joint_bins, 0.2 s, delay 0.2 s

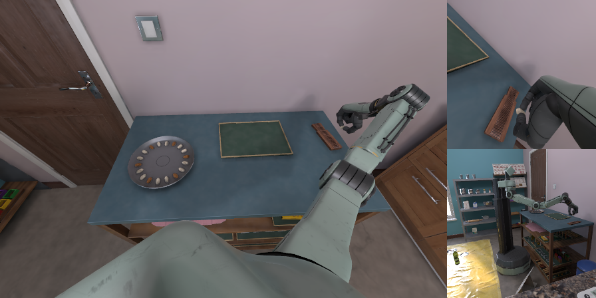R joints -8 65 49 26 -87 -51, 844 210 925, 9 -5 -99, 47 88 0, 0, tips 22 41 129, 25 68 130, 8 52 88, -14 48 78. Torso joints 469. Base. Camera 74 63 1445, 37 53 -76, 82 -58 0

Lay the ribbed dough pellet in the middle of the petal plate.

128 128 128 128 128 128 0 128 128 128 128 128 128 128 128 128 128 128 128 142 128 128 128
